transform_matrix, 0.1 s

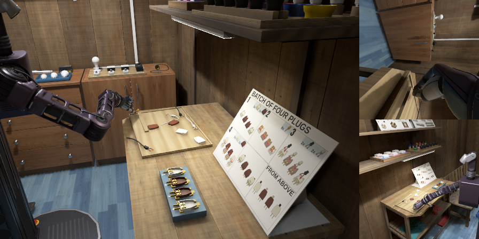R 529 139 40, 72 -6 -69, 14 99 7, 0, tips 11 33 105, 14 42 105, 6 37 59, -8 33 53, -18 33 47. Base. Camera 282 -1151 587, 33 84 -42, 93 -37 -2
matrix: -0.679 0.145 0.720 0.529 0.149 0.987 -0.058 0.139 -0.719 0.068 -0.692 0.040; gripper: 0.000; thumb: 0.011 0.033 0.105; index: 0.014 0.042 0.105; middle: 0.006 0.037 0.059; ring: -0.008 0.033 0.053; little: -0.018 0.033 0.047
base: 0.000 0.000 0.000

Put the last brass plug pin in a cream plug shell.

matrix: -0.679 0.145 0.720 0.529 0.150 0.987 -0.058 0.138 -0.719 0.068 -0.692 0.046; gripper: 0.001; thumb: 0.012 0.037 0.104; index: 0.015 0.037 0.103; middle: 0.006 0.037 0.060; ring: -0.008 0.034 0.053; little: -0.018 0.033 0.048
